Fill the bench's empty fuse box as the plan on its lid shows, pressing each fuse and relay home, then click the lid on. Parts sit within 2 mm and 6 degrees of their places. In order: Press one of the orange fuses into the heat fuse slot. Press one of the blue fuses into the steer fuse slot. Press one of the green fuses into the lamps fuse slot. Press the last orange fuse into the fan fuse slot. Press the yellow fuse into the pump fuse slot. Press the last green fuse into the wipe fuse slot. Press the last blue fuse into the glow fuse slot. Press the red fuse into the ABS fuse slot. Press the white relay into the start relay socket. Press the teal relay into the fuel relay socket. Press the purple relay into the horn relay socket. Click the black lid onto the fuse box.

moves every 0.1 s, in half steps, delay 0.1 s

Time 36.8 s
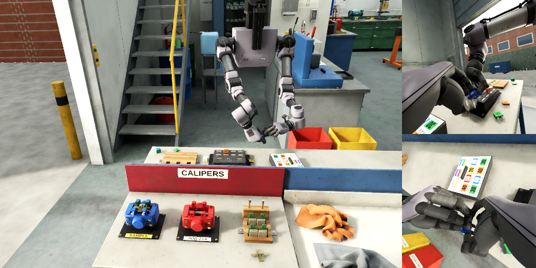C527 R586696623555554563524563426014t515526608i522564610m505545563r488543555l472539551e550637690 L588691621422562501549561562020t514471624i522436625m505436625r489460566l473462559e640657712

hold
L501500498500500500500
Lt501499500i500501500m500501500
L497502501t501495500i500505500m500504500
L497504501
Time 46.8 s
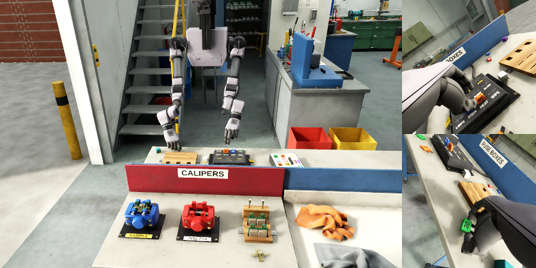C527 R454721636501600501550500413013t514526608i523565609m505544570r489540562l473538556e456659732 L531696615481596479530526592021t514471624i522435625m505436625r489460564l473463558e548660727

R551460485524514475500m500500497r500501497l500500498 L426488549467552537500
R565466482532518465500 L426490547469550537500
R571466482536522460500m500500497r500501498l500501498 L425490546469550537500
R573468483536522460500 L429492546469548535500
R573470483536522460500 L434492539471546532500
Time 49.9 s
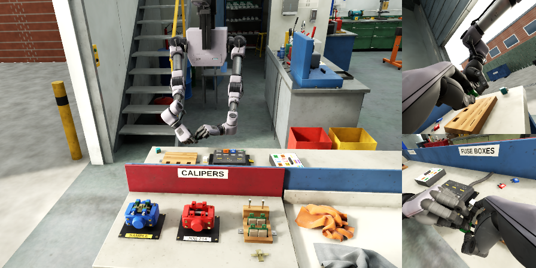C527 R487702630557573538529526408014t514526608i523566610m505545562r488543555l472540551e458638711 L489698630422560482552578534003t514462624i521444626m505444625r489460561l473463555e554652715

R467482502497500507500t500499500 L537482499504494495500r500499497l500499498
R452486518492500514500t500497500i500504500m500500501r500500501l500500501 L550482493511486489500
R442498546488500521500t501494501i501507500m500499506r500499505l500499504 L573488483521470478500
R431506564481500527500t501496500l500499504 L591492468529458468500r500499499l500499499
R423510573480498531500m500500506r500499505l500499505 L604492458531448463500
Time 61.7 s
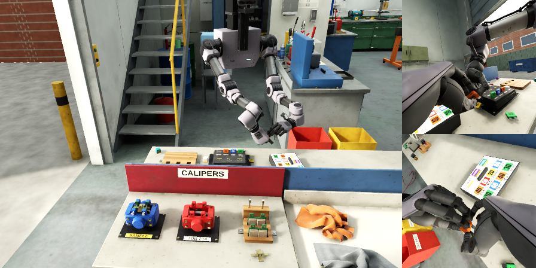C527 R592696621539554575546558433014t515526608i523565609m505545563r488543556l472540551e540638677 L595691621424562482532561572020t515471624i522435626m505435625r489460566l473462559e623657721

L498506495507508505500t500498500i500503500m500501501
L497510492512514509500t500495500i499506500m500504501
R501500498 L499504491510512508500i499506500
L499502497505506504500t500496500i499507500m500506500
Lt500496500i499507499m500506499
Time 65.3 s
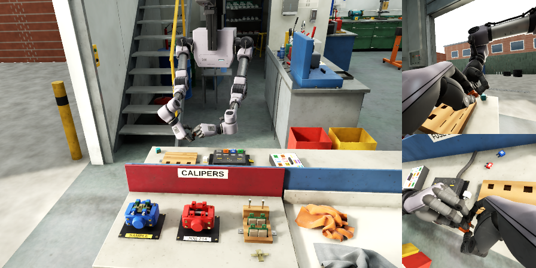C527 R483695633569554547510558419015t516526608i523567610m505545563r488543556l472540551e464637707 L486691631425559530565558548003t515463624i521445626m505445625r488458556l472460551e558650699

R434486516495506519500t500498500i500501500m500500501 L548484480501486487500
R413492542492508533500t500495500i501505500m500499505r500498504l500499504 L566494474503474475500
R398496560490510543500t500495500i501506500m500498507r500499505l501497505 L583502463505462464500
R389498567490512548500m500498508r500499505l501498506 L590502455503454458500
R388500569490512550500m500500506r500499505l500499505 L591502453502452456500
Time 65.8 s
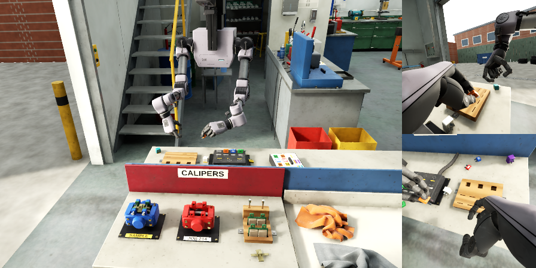C527 R462693640556573539489553416022t515521608i523572610m505543568r488542560l473538555e462649718 L503689623434573517564544563003t514463624i521445626m505445625r488458556l472460551e563658706

R386500568489512551500m500501504r500499505 L593502452502450456500
R389500567490512550500r500499504l500500502 L591504451504450456500
R387500566490512550500r500499502 L593506452504450455500
R384502567490512550500m500500501 L591506451505452453500t504473488i499518492r500499500l500499499
R389502567490510550500 L588506450503452454500
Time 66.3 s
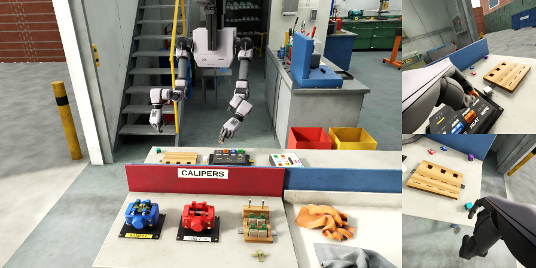C527 R432694657522594526461533414024t515520608i523573610m505544573r489540566l473538559e459662736 L528691610463593497543520588003t514463624i521445626m505445625r488458556l472460551e564661712

R389502567489510551500 L588506450503452454500
R394504565490512548500 L577510456503458458500
R403506557490512543500 L563514464502466467500
R431512540492508531500 L536528477502480479500
R458520527497504520500 L517540489502490488500
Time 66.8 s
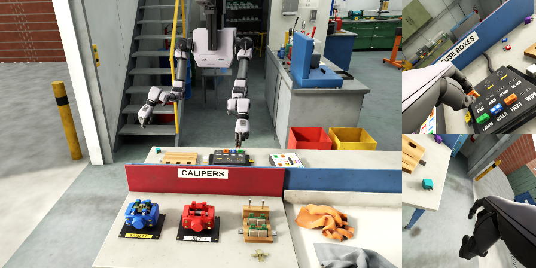C527 R404695672485598516444505417024t515520608i523573610m505544574r489540566l473538559e452669756 L548694599497600493514508599003t514463624i521445626m505445625r488457556l472459550e560657707

R480522514498502510500 L505538498
R492516503 L500522500
R500508500499500502500 L498512499
R501502498
hold
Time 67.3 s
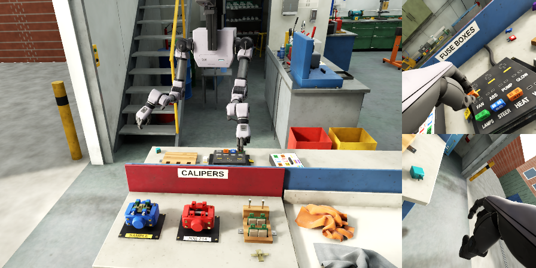C527 R399699675478597515443500418024t515520608i523573610m505544574r489540566l473538559e451670761 L550700598501600494511506599003t514463624i521445626m505445625r488457556l472459550e560656706

hold
L502510501497502501500
L503518499
L505522498497502501500
L503518493
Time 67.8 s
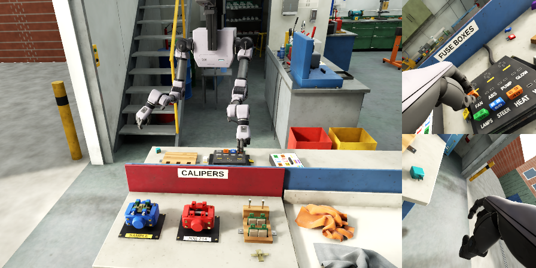C527 R399699675478597515443500418024t515520608i523573610m505544574r489540566l473538559e451670761 L550703598500600493512507599003t514463624i521445626m505445625r488457556l472459550e560657706

R500500500 L502518494
L501516498
L502512501
hold
hold
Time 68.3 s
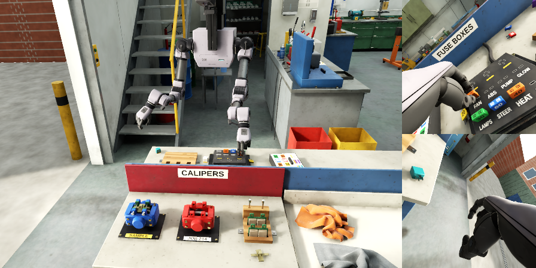C527 R400699674478597515443500418024t515520608i523573610m505544574r489540566l473538559e451670761 L550706597500600492513508599003t514463624i521445626m505445625r488457556l472459550e561656706

L500510504t506468484i498521490m500515491l500500501
L502518507t508455471i498529484m500522486
L501526509t509453469i498530483m500523485
L501532513
L502538518m500524485
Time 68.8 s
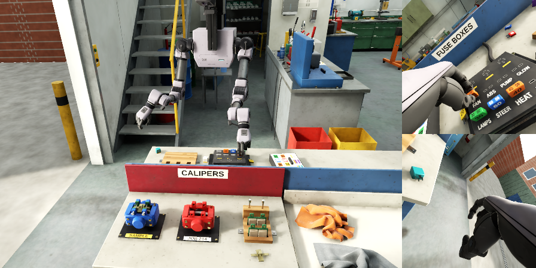C527 R399698674478597515443500418024t515520608i523573610m505544574r489540566l473538559e451670761 L550707597500600491513509599002t514462624i521445626m505445625r488457556l472459551e561657706

L502540518
L501538520t509453468i498529484
hold
hold
L501524513504500500500t506463479i498523489m500518489
L502512507503500499500t502486495i499508497m500507497
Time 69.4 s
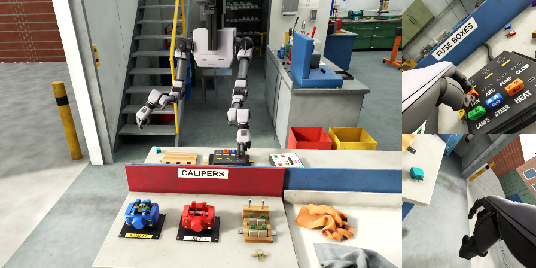C527 R400698674478597515443500418024t515520608i523573610m505544574r489540566l473538559e451670761 L551708598500599489513511599002t514461624i521445626m505445625r488457556l472459551e561658707

L500506504500500500500t500501500i500500499m500501500
L499498502i500499500m500500499
L500482500500500500500t500501500m500500499
L500464500m500500499
L500448500t500502499i500499499m500498499
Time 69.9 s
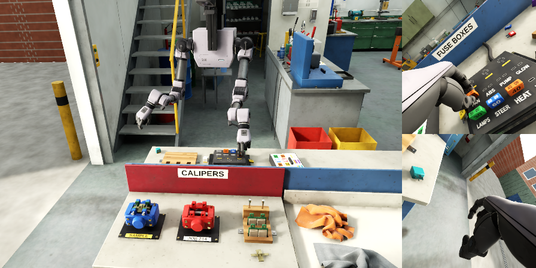C527 R399699674478597515443500418024t515520608i523573610m505544574r489540566l473538559e451670761 L551707598500599489513510599007t514464624i521442626m505442625r488457556l472459551e561658707

L500444500t500505500i501494499m500494500r500501503l500501502
L500452500t500507501i501492500m500493501r500503506l501502505
L500468500t501505501i501494500r500503507l501502506
L500484500i500498500r500502506l500502505
Lr500500504l500501503
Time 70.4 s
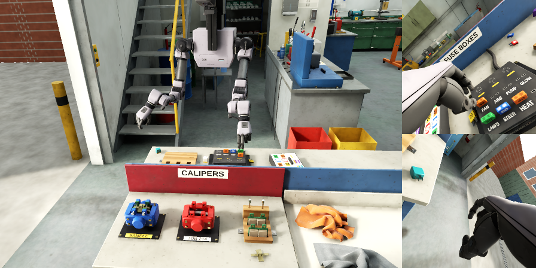C527 R399698674478597515443500418024t515520608i523573610m505544574r489540566l473538559e451670761 L551695598500599489513511599019t514470624i522435626m505436625r489460561l473461556e561657707

Lr500500503
Ll500500501
hold
B502505503
B504513509
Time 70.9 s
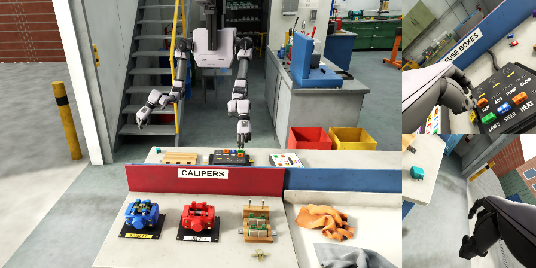C527 R399699674478597515443500418024t515520608i523573610m505544574r489540566l473538559e451670761 L551695598500599489513511599020t515471624i522435625m505436625r489460566l473462559e560657707

B507523515
B510531521
B513540527
B515547532
B517555537
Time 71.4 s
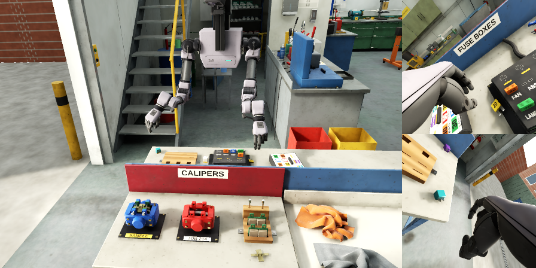C527 R420698659477596513449500414024t515520608i523573610m505544574r489540566l473538559e463670751 L576695593500599489506511599020t515471624i522435625m505436625r489460566l473462559e576657703

B518560540
B519564543
B520568546
B521571547
B521570547
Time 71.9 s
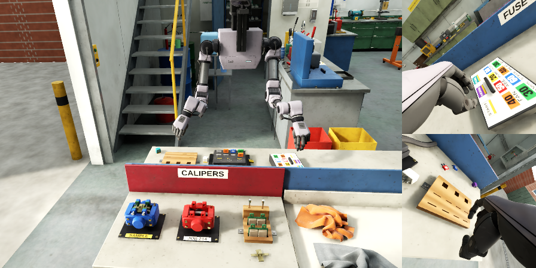C527 R469698629476597510462500407024t515520608i523573610m505544574r489540566l473538559e496670728 L634694588502599489491511599020t515471624i522435625m505436625r489460566l473462559e615657697

B520569546
B520567545
B519564543
B518559540
L496500500 B516553536
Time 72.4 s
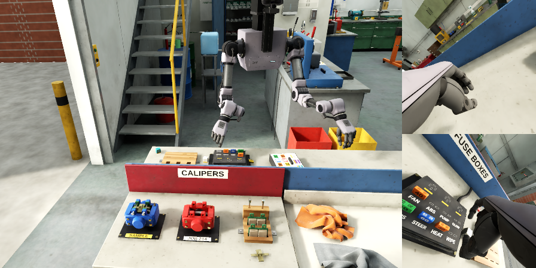C527 R526699606474596506478500403024t515520608i523573610m505544574r489540566l473538559e537670708 L695694592504599490475511596020t515471624i522435625m505436625r489460566l473462559e659657696

B514546531
B512538526
B509529520
B507521514
B504512508
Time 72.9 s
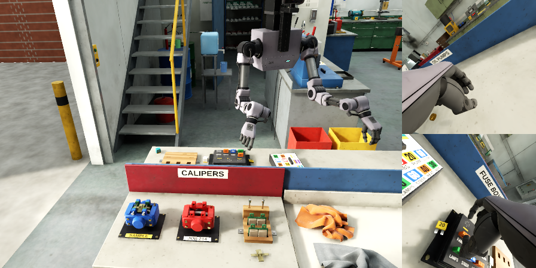C527 R561699598474596503487500401024t515520608i523573610m505544574r489540566l473538559e565670699 L730694599505599490466511593020t515471624i522435625m505436625r489460566l473462559e687657700

hold
hold
hold
hold
hold
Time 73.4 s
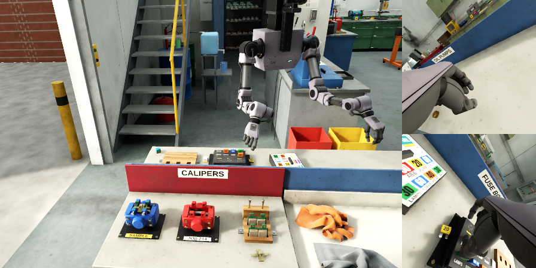C527 R564699597474596503488500401024t515520608i523573610m505544574r489540566l473538559e569670698 L733694600505599490465511593020t515471624i522435625m505436625r489460566l473462559e691657701

hold
hold
R502532501502498507500t500497500i500503500
R502564501504494517500
R503588503505492521500t500498500i500502500
R502586501503492520500
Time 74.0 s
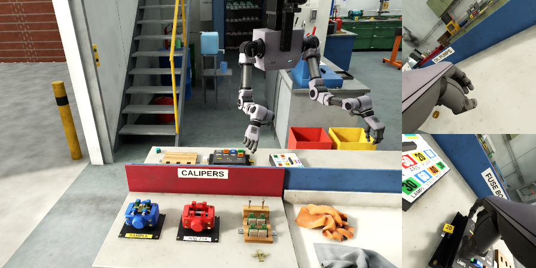C527 R564705597469595504490501401027t515518608i523575610m505544574r489540566l473538559e571670699 L733694600505599490465511593020t515471624i522435625m505436625r489460566l473462559e691657701

R502574501503494514500
R502556501
R500534500
R500520500
hold
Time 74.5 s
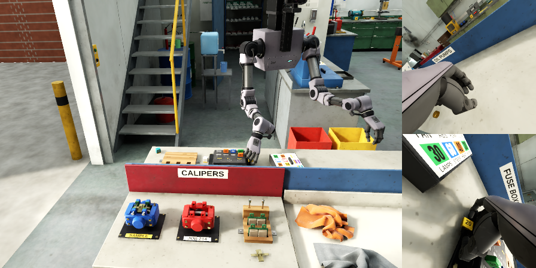C527 R564721597459591505494502400027t515517608i524576609m505544574r489540566l473538559e575670699 L733694600505599490465511593020t515471624i522435625m505436625r489460566l473462559e691657701

R499506502500500500500
R499506504
hold
Rt501503500i500500501
Rt501506500i500496501
hold
R499506504i500496501
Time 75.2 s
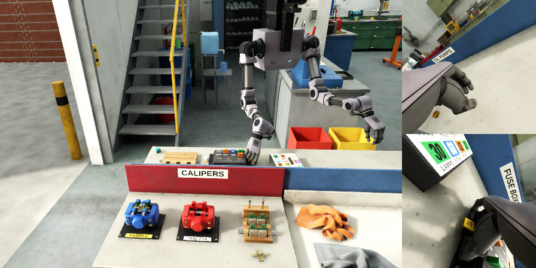C527 R564722597459591504494501400024t515519608i523574609m505544574r489540566l473538559e575670699 L733694600505599490465511593020t515471624i522435625m505436625r489460566l473462559e691657701

Rt500502501i499496501
Ri499495500
Rt500502501i499495500
Rt500503501i499495500
Ri500499500
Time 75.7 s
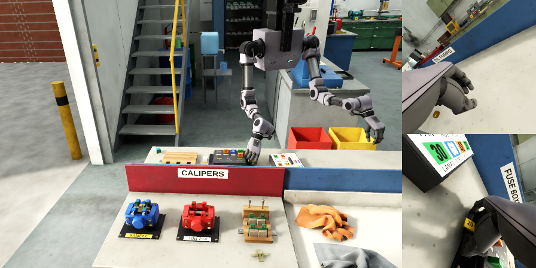C527 R564722597459591504494502400017t515523608i523567610m505544574r489540566l473538559e575670699 L734694600505599490465511593020t515471624i522435625m505436625r489460566l473462559e691657701

Rt501499500i500498499
Rt501502500i500496498m500500498r500500499l500500499
Rt501504499i500494497m500500497r500500497l500500497
Rm500500497
R501502503t500505499i499494498m500500497r500500497
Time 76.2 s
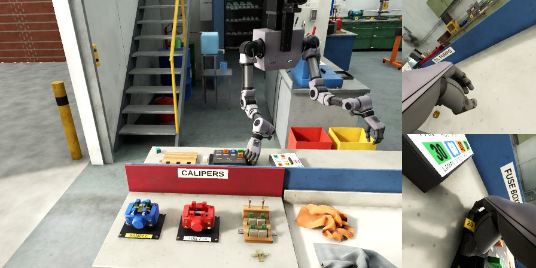C527 R564722597459591504494502400015t515525607i523566609m505544572r489540565l473538558e575670699 L733694600505599490465511593020t515471624i522435625m505436625r489460566l473462559e691657701

R508502501m500500497r500500497l500500498
R515502501
R522502500i500495499m500500497r500500497l500500498
R528502500
R530502499t502504499m500500497r500501497l500501498
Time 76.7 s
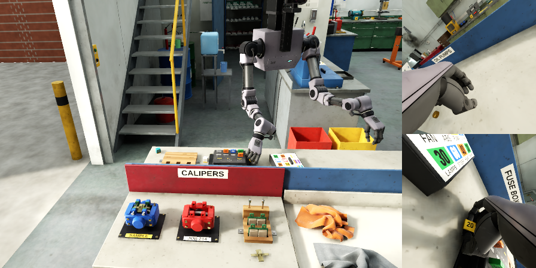C527 R566722597459591504494502400013t514526607i522564608m505544568r489540560l473538555e577670699 L733694600505599490465511593020t515471624i522435625m505436625r489460566l473462559e691657701

R528502500
R526504499m500500497r500501498l500501498
R522504500t502505499i499494499r500501499
R519504501
Ri500494498m500501499r500501499l500501499
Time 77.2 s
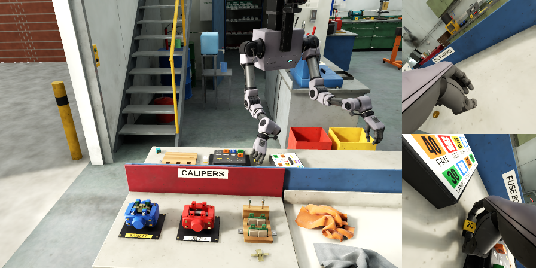C527 R573722596459591504494502400012t513527608i522563609m505544564r488541557l473539552e582670698 L733694600505599490465511593020t515471624i522435625m505436625r489460566l473462559e691657701

hold
hold
R501504503r500501500
R501502503t503502499i500499499m500500502r500500502l500500502
R501500503t503496500i501507500m500499507r500498506l500499504
